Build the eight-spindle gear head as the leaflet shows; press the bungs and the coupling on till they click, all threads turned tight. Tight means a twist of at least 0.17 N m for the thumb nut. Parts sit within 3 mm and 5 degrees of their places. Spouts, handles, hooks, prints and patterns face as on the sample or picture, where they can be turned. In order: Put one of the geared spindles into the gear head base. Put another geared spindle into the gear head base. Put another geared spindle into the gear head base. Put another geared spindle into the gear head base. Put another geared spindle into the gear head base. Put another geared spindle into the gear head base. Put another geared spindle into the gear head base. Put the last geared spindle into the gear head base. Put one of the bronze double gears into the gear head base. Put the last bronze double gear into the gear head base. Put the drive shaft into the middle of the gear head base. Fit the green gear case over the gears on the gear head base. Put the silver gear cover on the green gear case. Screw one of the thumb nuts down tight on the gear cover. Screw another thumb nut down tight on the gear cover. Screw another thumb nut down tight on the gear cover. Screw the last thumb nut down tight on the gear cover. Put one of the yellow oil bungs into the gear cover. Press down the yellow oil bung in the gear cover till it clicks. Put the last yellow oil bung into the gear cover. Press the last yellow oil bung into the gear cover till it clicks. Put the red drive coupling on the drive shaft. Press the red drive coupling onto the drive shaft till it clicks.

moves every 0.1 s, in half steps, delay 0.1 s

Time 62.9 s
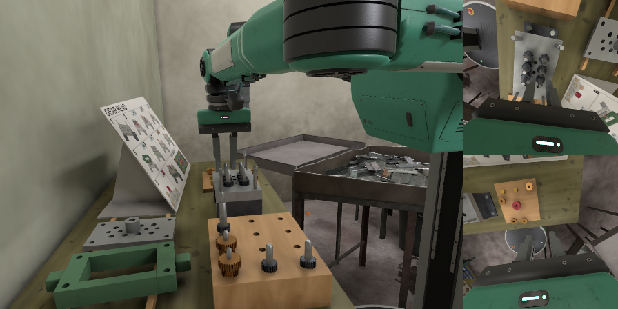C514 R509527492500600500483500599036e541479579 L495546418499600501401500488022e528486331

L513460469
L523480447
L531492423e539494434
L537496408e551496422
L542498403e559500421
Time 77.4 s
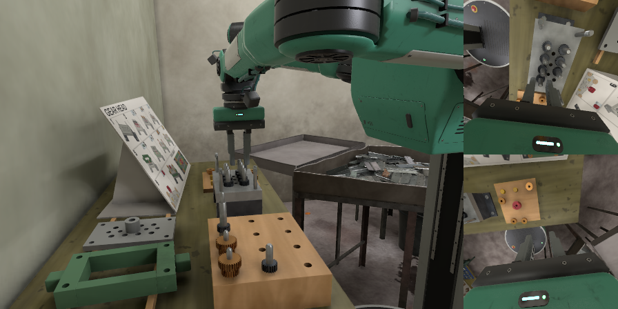C514 R509527492500600500483500599036e541480579 L503546425499600501401499488022e527482335

L506462464
L507482438
L511494413
L513496398
L514498394
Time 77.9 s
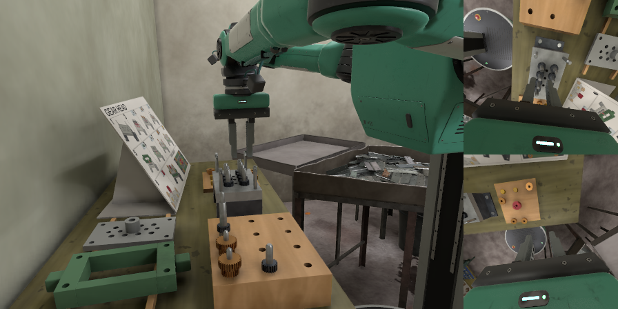C514 R509527492500600500483500599036e541480579 L505542407499600501401499488022e536480319

L512498394
L512500394e566502423
L513500392e570504427
L513498392e573506432
L512498394e576504438
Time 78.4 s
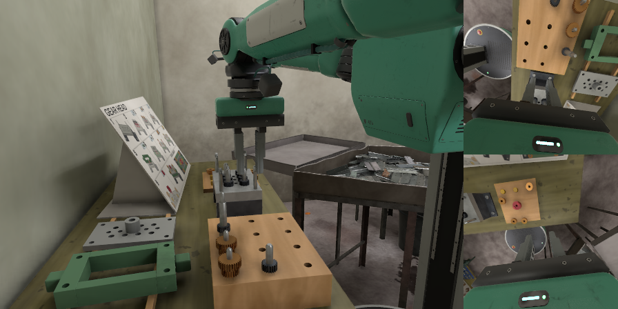C514 R509527492500600500483500599036e541479579 L507542378499600501401499488022e555482297

L512498394
L512500394
L513508398
L512520407
L508542428
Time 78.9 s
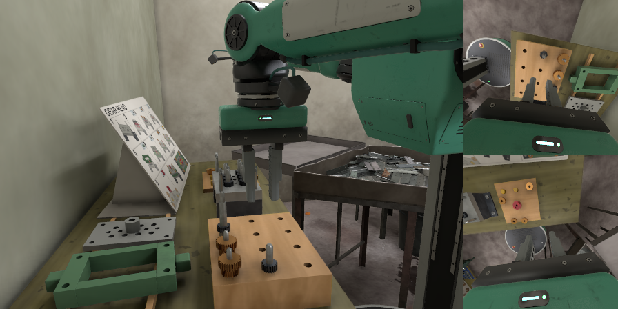C514 R509527492500600500483500599036e541480579 L510544349499600501401499488022e576486283

L506562452
L504564477e508516497
L501554494
L500534502
L502516502500500500500
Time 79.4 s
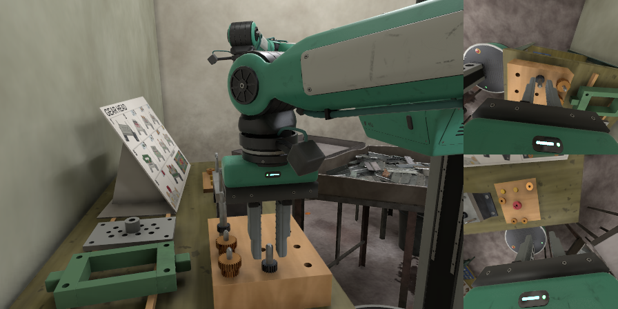C514 R509527492500600500483500599036e541480579 L511559343499600501401499488022e580490281

hold
L502500500
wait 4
L502498502
L503498504
hold
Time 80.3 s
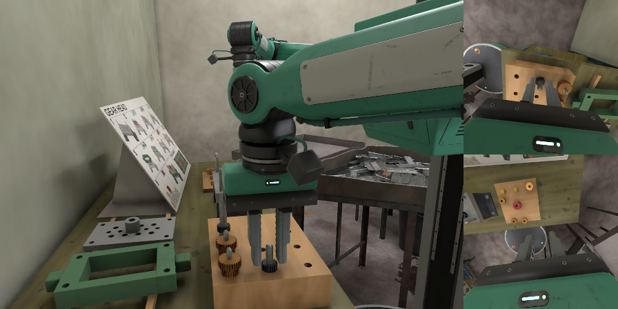C514 R509527492500600500483500599036e541480579 L511560343500600501401500488022e580491281

hold
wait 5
L502498500500500500478
hold
hold
hold
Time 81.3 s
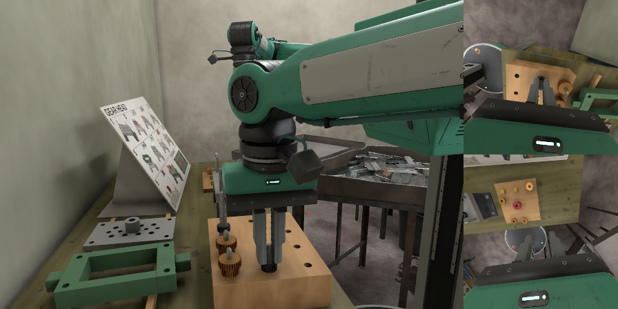C514 R509527492500600500483500599036e541480579 L511560343500600501401500488008e580491281

L502496502
L502488502
L502474500
L502448500
L502426502
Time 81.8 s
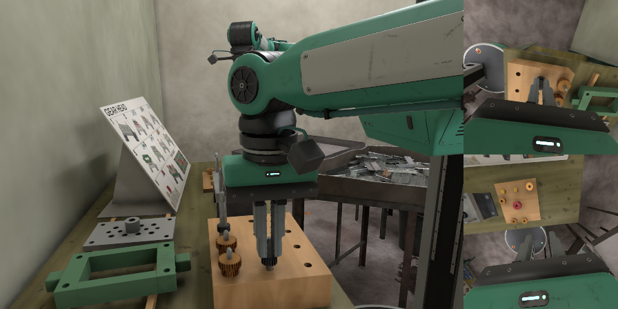C514 R509527492500600500483500599036e541480579 L511552343500600501401500488008e580489281

L500416512
L497412527
L491420550e457464522
L486432571e437460535
L483452588e426468543
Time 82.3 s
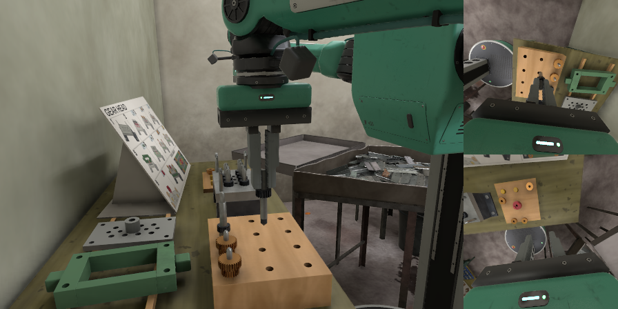C514 R509527491500600500483500599036e541479579 L509532353500600501401500488008e572480286

L483474598e422478550
L481488601500500500500e419484557
L481496601e421488561
L481498601e424488566
L481498601
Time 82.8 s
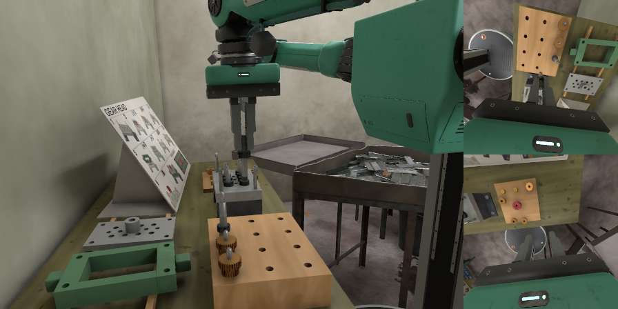C514 R509527492500600500483500599036e541480579 L503529381500600500401500488008e551475302

L483498600
L483498600
L481498601
L481498599
L482498595e452494584
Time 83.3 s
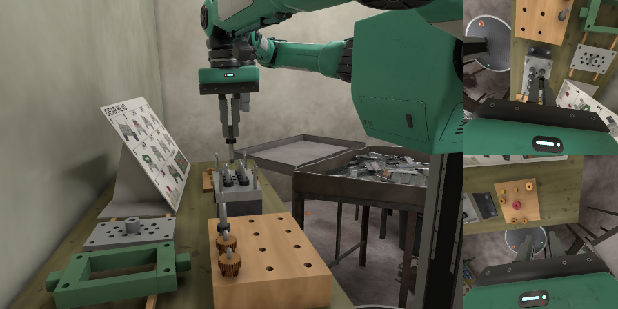C514 R509527492500600500483500599036e541480579 L497529412500600500401500488008e534473324

L485500586e461496576
L491514563e472504558
L495528540
L499540516
L501546504
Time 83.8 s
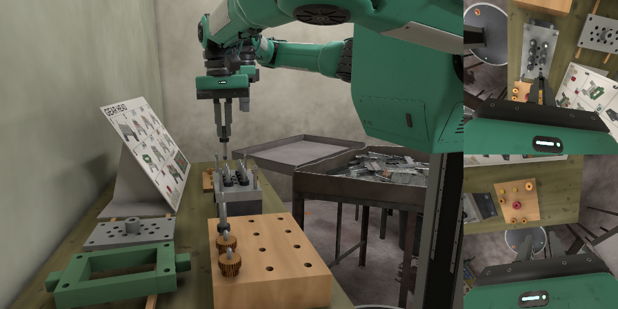C514 R509527492500600500483500599036e541480579 L494535425500600500401500488008e527475338

L502534498
L504516497
hold
hold
L502498498
hold
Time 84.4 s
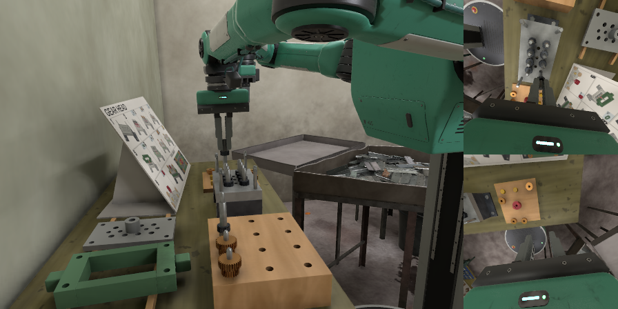C514 R509527492500600500483500599036e541480579 L494540425500600501401500488008e526478338

hold
hold
hold
hold
L504498497
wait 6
L502504498
L502512498
L502516500
L504514499
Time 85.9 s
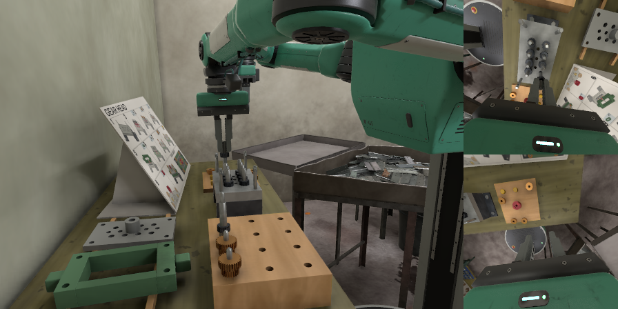C514 R509527492500600500483500599036e541480579 L494542425500600500401500488008e526479338

L504508499
L502504500
L500502500
L499500496
L501500496
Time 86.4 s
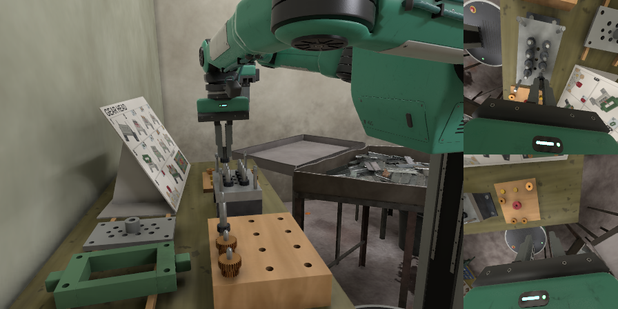C514 R509527492500600500483500599036e541480579 L494545425500600500401500489008e526480338

L503498495500500502500
L506498497
L506498499
L504500501500500500500
L500500502
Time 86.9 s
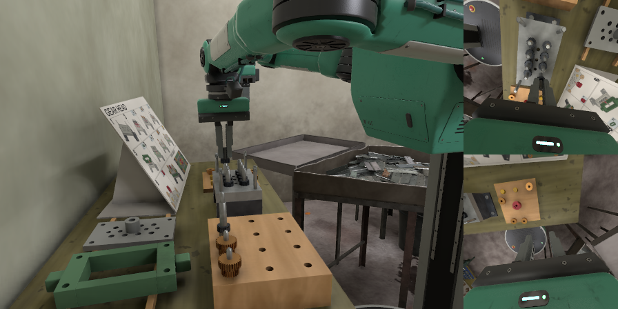C514 R509527492500600500483500599036e541480579 L495545425499600501401499488008e526480337

hold
L502498498
hold
hold
hold
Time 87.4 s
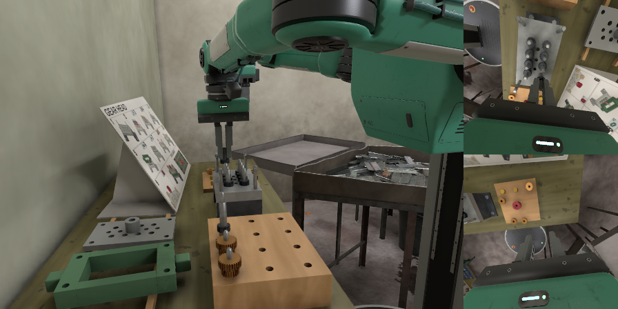C514 R509527492500600500483500599036e541480579 L494545425500600501401500488008e526481337

L504506497
L504516497
L502526498
L502530500
L502524500
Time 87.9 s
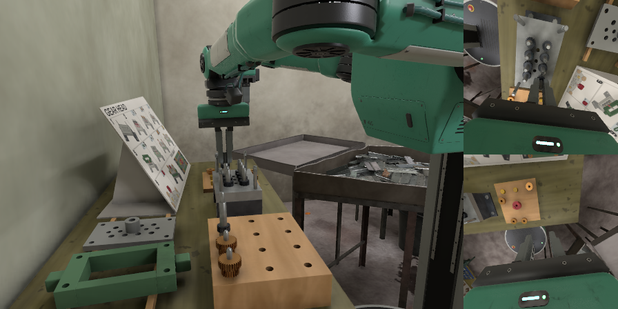C514 R509527492500600500483500599036e541480579 L494550425500600501401500488008e526484337

L502512500
hold
L502500498500500500514
hold
hold
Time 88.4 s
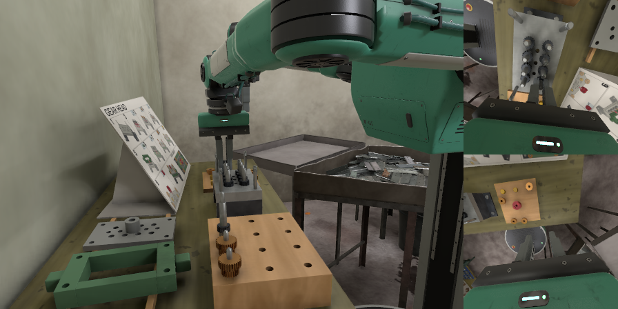C514 R509527492500600500483500599036e541480579 L494553425500600501401500489022e525485338

hold
L504496499
L504486499
L504474497
L501452496500502500497
L502432489500506500500
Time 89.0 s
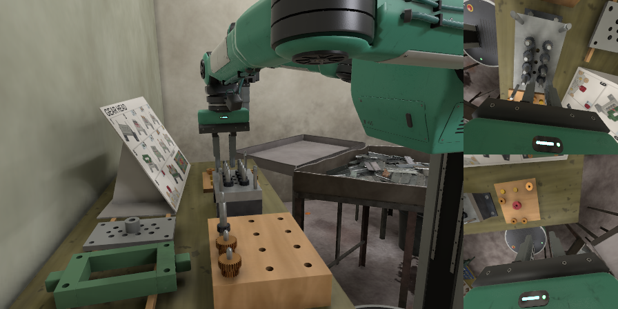C514 R509527492500600500483500599036e541480579 L494547425500600501401500489019e526482337

L503436471500518500500
L505454448500532500500
L505476426500544500500
L504490410500554500500e536504431
L504498406500558500500e542506428
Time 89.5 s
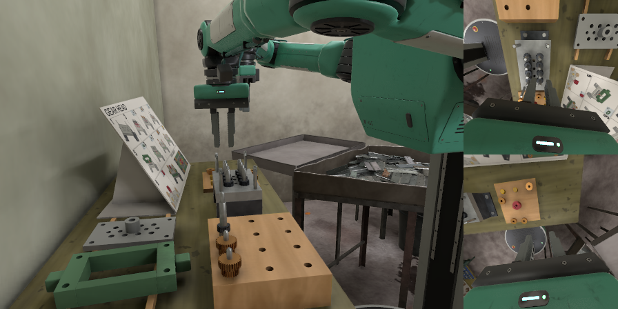C514 R509527492500600500483500599036e541480579 L495537412500600501401499517019e533478324

L506498406500560500500e545506431
L506500406500560500500
L506500406500560500500
L503498404498560500500
L504498406498560500500
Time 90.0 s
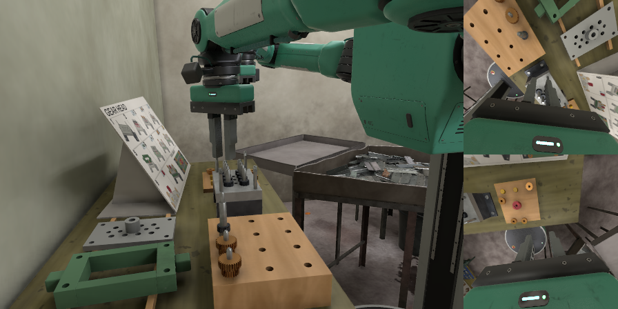C514 R509527492500600500483500599036e541480579 L495537386500600501426499567019e547481305

L506500406500560500500
L506504406500558500500
L504520410498556500500e550514459
L504538420498552500500e543520466
L504556440500540500500e530528476
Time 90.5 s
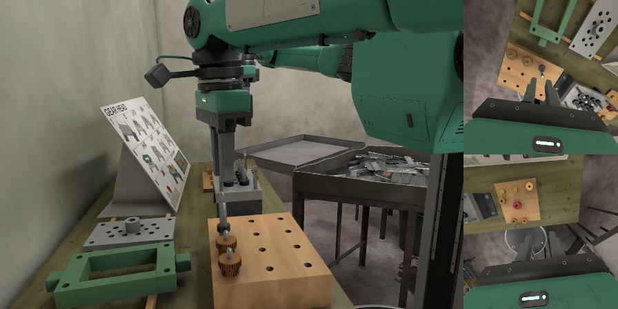C514 R509527492500600500483500599036e541480579 L496540361500600501472499596019e561485292

L501568461500526500500e520530484
L501564482e505528495
L503552495e498524500
L502532502e498512500
L502516502
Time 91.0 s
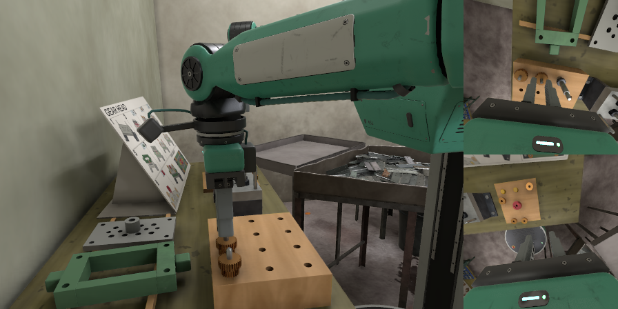C514 R509527492500600500483500599036e541479579 L496557353500600501488499599019e564492290

L502504500500502502500
hold
L502498500500500500500
hold
hold
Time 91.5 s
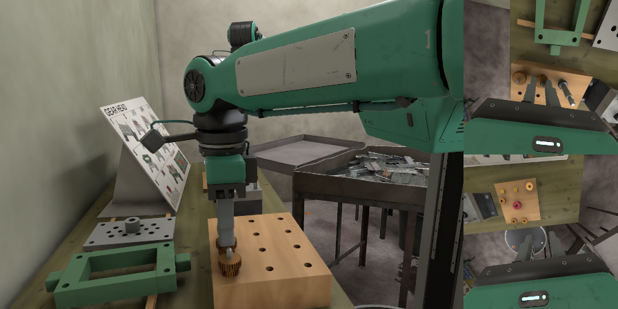C514 R509527492500600500483500599036e541479579 L496558353500600501489499599019e564492290

hold
L502498502
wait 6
L502498502
L502498502500500500481
L502498502
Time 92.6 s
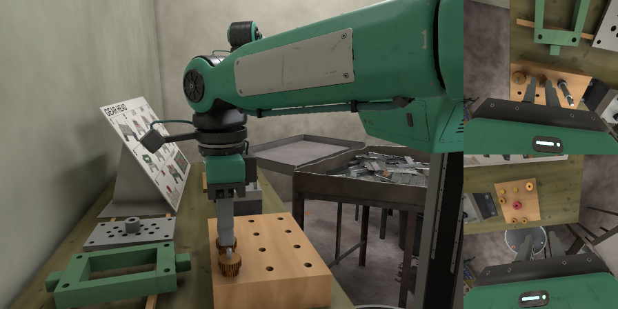C514 R509527492500600500483500599036e541479579 L496557354500600501489499599007e564492290

hold
hold
hold
L502488500
L502474500
L502448500
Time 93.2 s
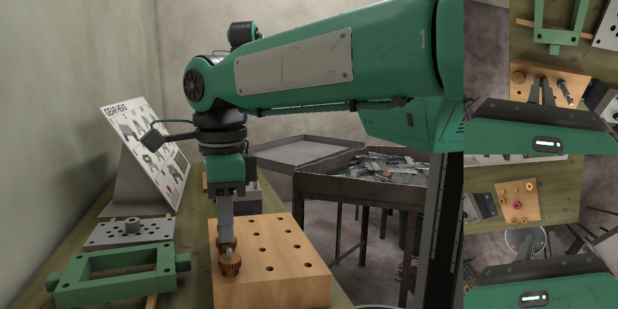C514 R509527492500600500483500599036e541479579 L496555354500600501489499599006e564491290

L502424502
L503412508
L503414518
L501430542
L502450569e457470534
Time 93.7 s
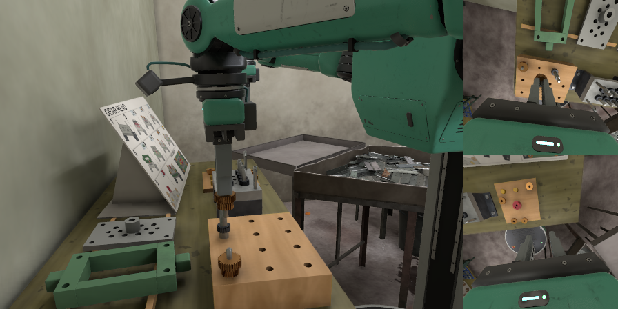C514 R509527492500600500483500599036e541479579 L496534358499600501489499599006e562483292

L506472590e447474544
L506488601
L506498603
L506498605
L508498604
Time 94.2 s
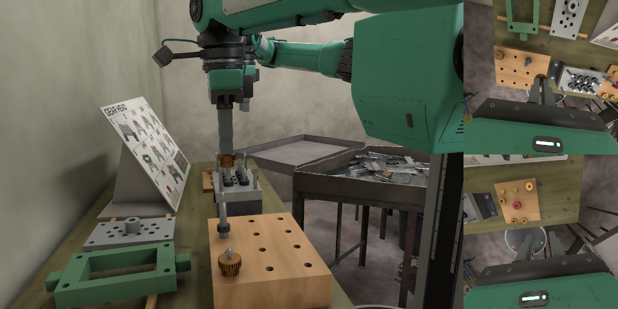C514 R509527492500600500483500599036e541480579 L497531386500600500489500599006e546479306

L506498603e443492569
L506500603e445490577
L506502603e449492578
L506518594
L506534582
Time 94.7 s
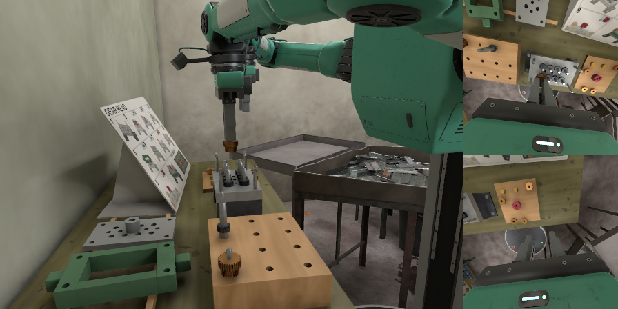C514 R509527492500600500483500599036e541480579 L498533414500600500489500599006e531477327

L506546556
L503548530
L502534512
L502516502
L504504497
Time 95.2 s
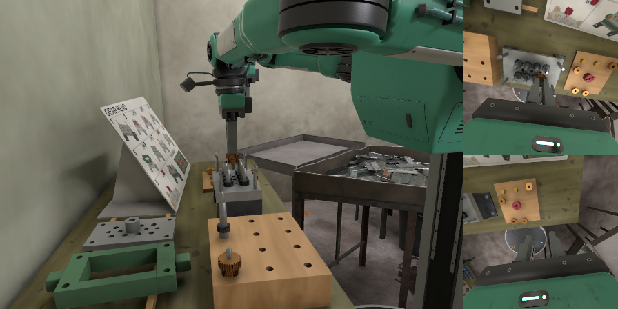C514 R509527492500600500483500599036e541480579 L499543423500600501489499599006e527483334

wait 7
L504498497
hold
hold
hold
hold
hold
hold
L502504498
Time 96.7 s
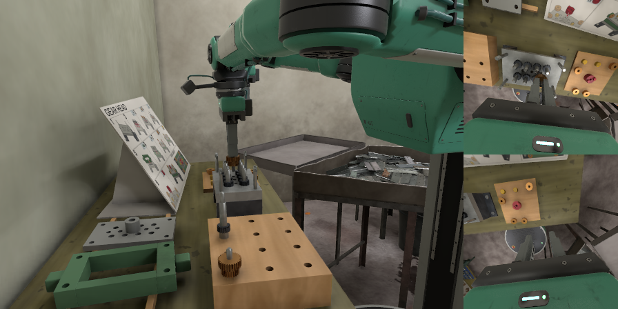C514 R509527492500600500483500599036e541480579 L499544422500600501489499599006e527483334

L502510498
L502512498
L502510500
L502508500
L502504500
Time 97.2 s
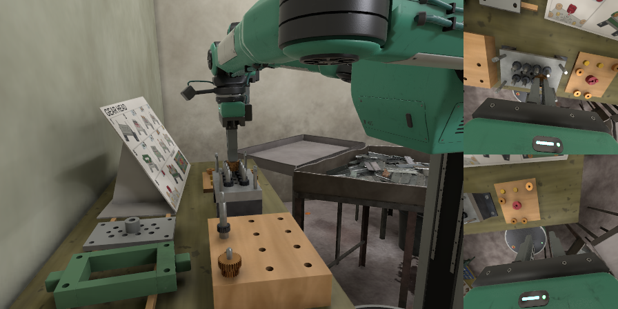C514 R509527492500600500483500599036e541480579 L499547422500600501489499599006e527485334

L502502498
L504502497
hold
hold
hold
L502504500
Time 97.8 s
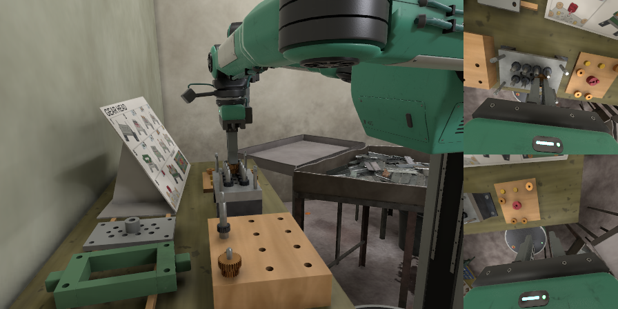C514 R509527492500600500483500599036e541480579 L499548422500600501489499599006e527485334

L502508500
L502510498
L502508498
hold
L504500499500500500510
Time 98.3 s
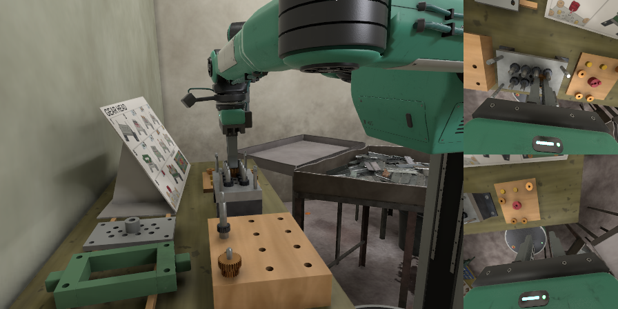C514 R509527492500600500483500599036e541480579 L499550422500600501489499599006e527486334

L502498500500500500508
hold
hold
L504498497
L504486497
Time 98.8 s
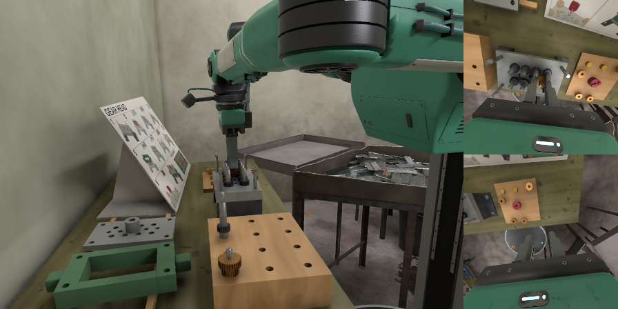C514 R509527492500600500483500599036e541480579 L499550422500600501489499599014e527486334

L503472495500500500505
L501460484
L502454465
L501466435
L502484410e539492432
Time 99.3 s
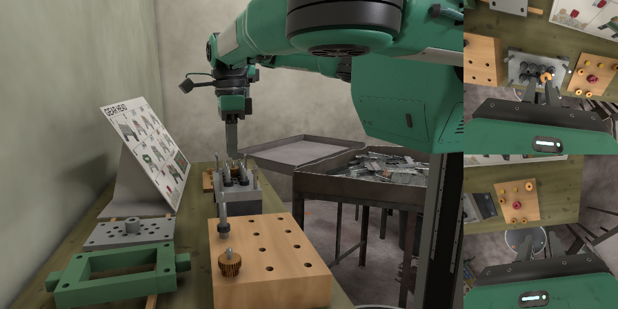C514 R509527492500600500483500599036e541480579 L499541415500600500489500599019e531482327

L502496398e548494425
L501498392e555502419
L501498392
L500498394
L500500394
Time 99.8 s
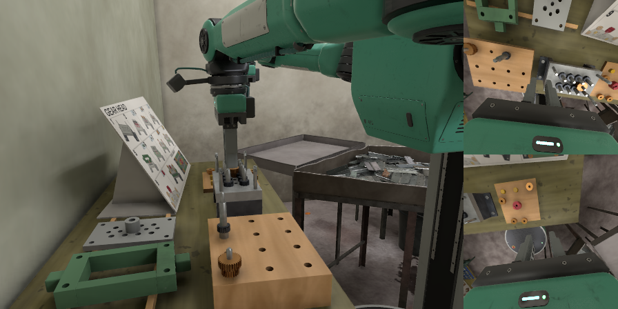C514 R509527492500600500483500599036e541479579 L498541386500600501489499599019e546483305

L501498392
L501498390
L501500392e564502450
L500506394e561500457
L498512399
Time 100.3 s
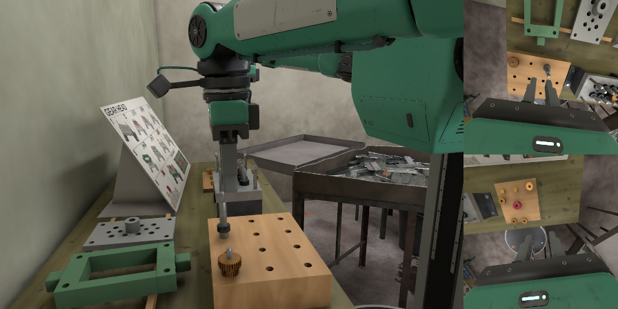C514 R509527492500600500483500599036e541480579 L498541356500600501489499599019e564484290

L502536416
L501556439
L502560465
L502554486
L501538496
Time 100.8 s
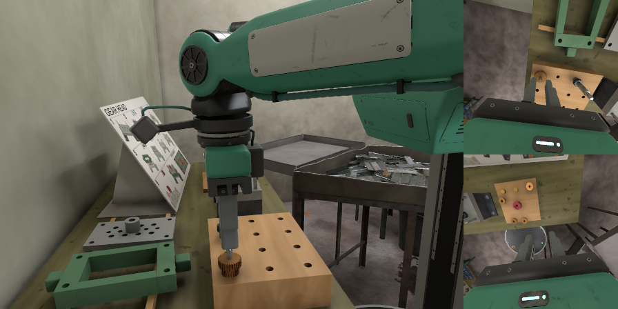C514 R509527492500600500483500599036e541480579 L498555341500600501489499599019e572491285

L502518500
hold
hold
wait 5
L500500502
hold
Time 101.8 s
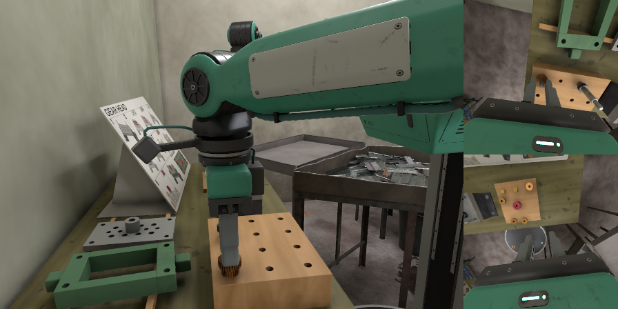C514 R509527492500600500483500599036e541480579 L497558341500600500489500599019e571492285

L502498502
hold
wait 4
L502498500500500500481
hold
hold
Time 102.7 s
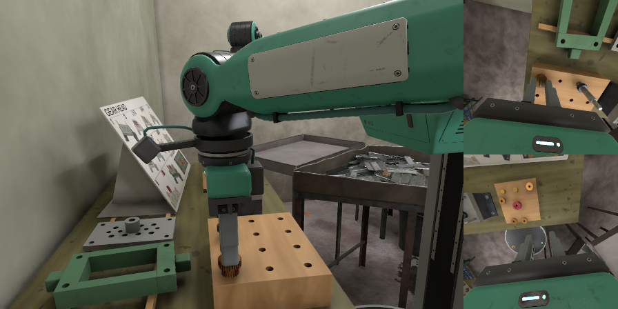C514 R509527492500600500483500599036e541480579 L498557341500600500489500599007e571492285

hold
L502494502
L502482502
L501460504
L502434512
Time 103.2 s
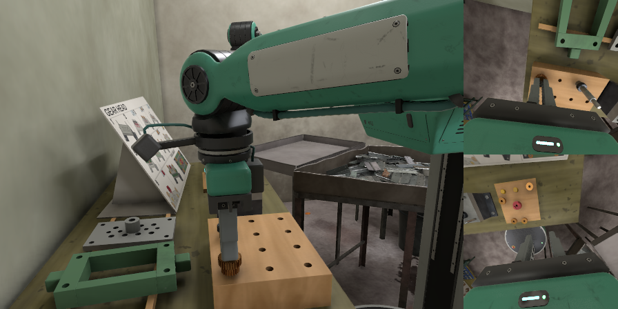C514 R509527492500600500483500599036e541480579 L497555342500600500489500599006e571490285

L504418532e484466511
L506416556e471460519
L505426576
L503438589
L505458597
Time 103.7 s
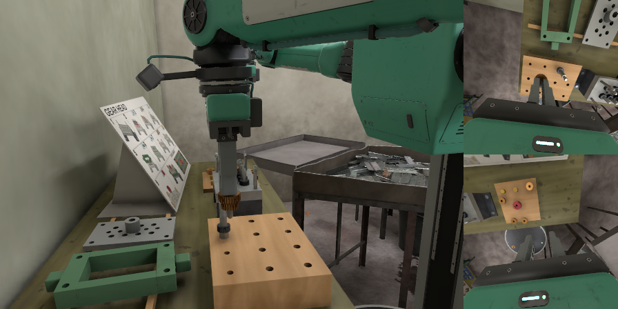C514 R509527492500600500483500599036e541480579 L498533358500600500489500599006e563481291

L506480603
L507492606e436484554
L507496606
L506498605
L506500605
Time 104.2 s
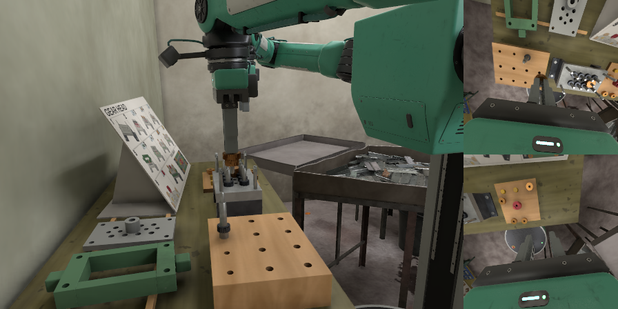C514 R509527492500600500483500599036e541480579 L499531384500600500489500599006e546477307

L506510601
L506526592
L505540572e459512556
L504550544
L504544522
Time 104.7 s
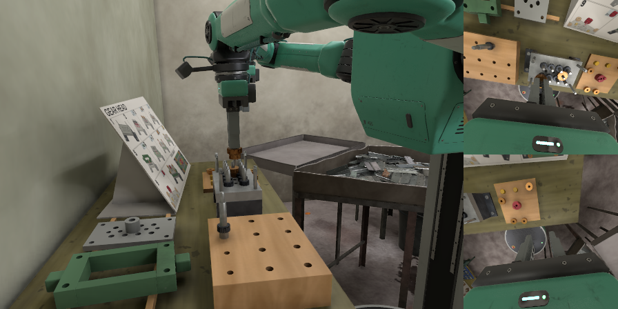C514 R509527492500600500483500599036e541480579 L500539410500600500489500599006e533480323

L503526506
L504510499500500502500
hold
hold
hold
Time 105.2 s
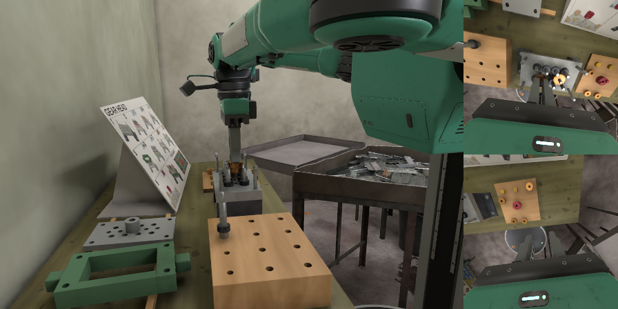C514 R509527492500600500483500599036e541480579 L500544411500600500489500599006e533482323

hold
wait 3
L501498496
hold
hold
hold
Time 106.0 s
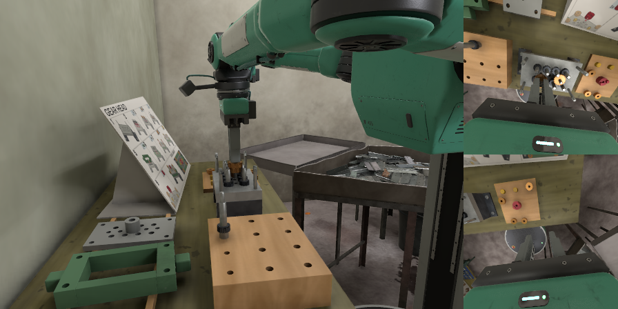C514 R509527492500600500483500599036e541480579 L500544410500600500489500599006e533482323

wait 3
L504502499
L504508499500500498500
L504512499
L502512500
L502508500
L502504498
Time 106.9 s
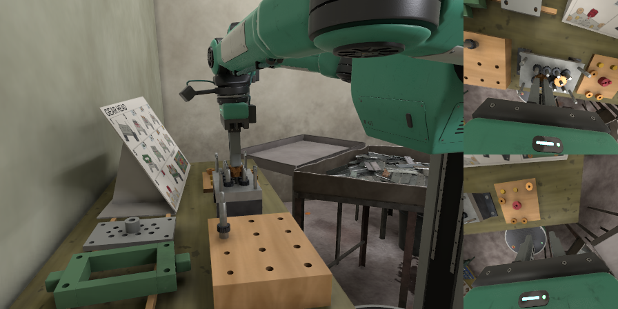C514 R509527492500600500483500599036e541480579 L500547411501600500489500599006e532484324

L504504497
hold
hold
hold
hold
L504504499
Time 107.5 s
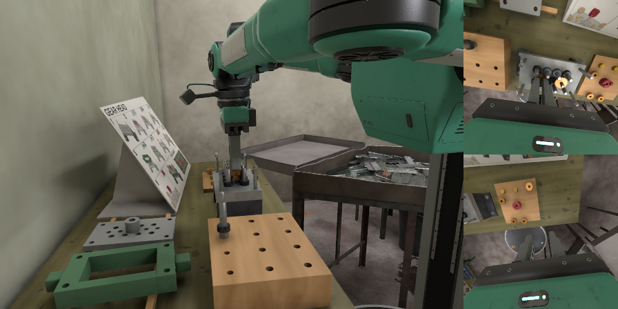C514 R509527492500600500483500599036e541480579 L500548410500600500489500599006e532484323

L504510499
L504512499
L504508499
hold
L504500499500500500510
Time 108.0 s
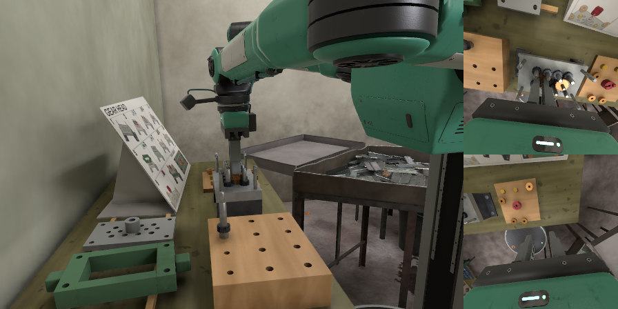C514 R509527492500600500483500599036e541480579 L500550410500600500488500599007e532485324

L504498499500500500508
L502498498
hold
L502498498
L502486498
